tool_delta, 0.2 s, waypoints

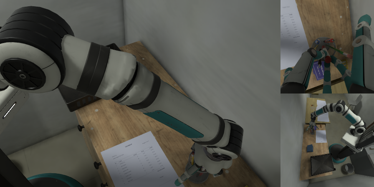R 206 701 339, 10 96 27, 79 9 -61, 12, tips 0 -15 146, 107 -35 135, 8 11 147, -8 11 147, -109 -35 132. Camera 1629, 0 75 66, 100 0 0

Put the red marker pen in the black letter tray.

R505499486500500500488t500515491i495501504m492489492r508489492l506502505
